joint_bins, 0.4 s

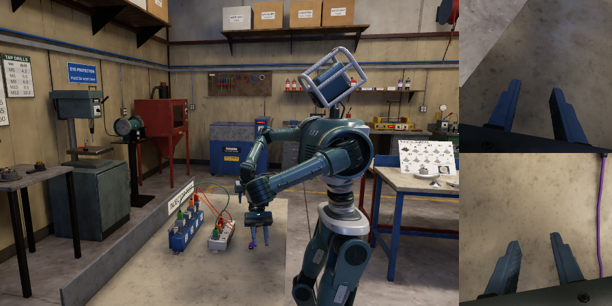R joints 83 48 -114 114 -118 85 -26, 387 -279 72, 5 -38 -92, -99 -14 0, 35. L joints 69 14 -109 98 -107 114 10, 321 149 58, -10 69 -72, 99 14 0, 35. Torso joints 496. Base. Camera 389 1224 628, 5 -98 -20, -100 -5 0

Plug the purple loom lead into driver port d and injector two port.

128 128 128 128 128 128 128 81 128 128 128 128 128 128 128 81 128 127 123 97
